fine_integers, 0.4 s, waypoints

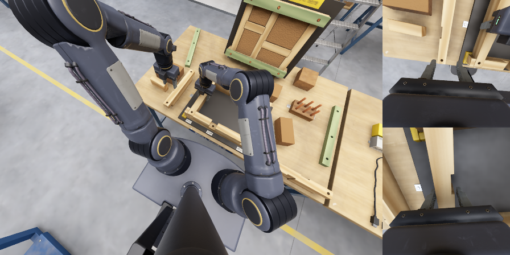R 482 181 52, -1 0 -100, -6 -100 0, 51. L 382 341 192, 1 -1 -100, 0 -100 1, 51. Base. Head 28 69. Camera 23 28 754, 32 17 -93, 46 -89 0
48217,18073,5164,-31398,997,122,5083,38211,34146,19201,31364,-8,98,5090,0,0,0,4805,12002

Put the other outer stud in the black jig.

48217,18073,7664,-31456,966,262,5683,38215,34119,19219,31377,-8,97,5090,61,-15,0,4802,12000
